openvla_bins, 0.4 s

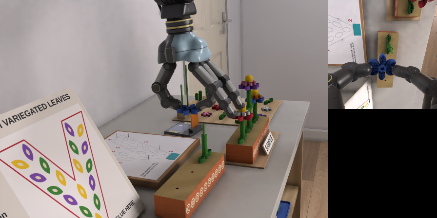R 60 -1 896, 13 95 27, 88 1 -48, 37, tips 0 -32 158, 30 110 168, 0 28 160, -30 111 168. Camera 442, -7 -95 -29

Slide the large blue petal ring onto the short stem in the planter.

129 141 130 128 125 128 37 128 128 128 128 126 130 128 127 128 128 125 130
